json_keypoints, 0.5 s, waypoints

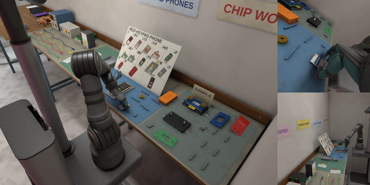R 287 160 18, 18 -4 -98, -18 -98 1, 25, tips 13 14 91, 13 65 92, 5 36 62. Base. Camera -171 -419 704, 54 55 -63, 72 -69 1
{"arm": {"points": [264.9, 165.1, 135.9, 290.8, 182.2, 17.9, 282.7, 138.4, 18.1], "thumb": [13.2, 13.5, 90.6], "index": [13.2, 64.8, 91.8], "middle": [5.4, 36.5, 62.3]}, "base": [0.0, 0.0, 0.000]}

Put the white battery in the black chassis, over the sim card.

{"arm": {"points": [267.8, 164.7, 124.4, 293.8, 182.0, 6.4, 286.0, 138.2, 6.7], "thumb": [13.1, 13.3, 90.6], "index": [13.1, 64.4, 91.7], "middle": [5.4, 36.5, 62.4]}, "base": [0.1, -0.2, 0.000]}
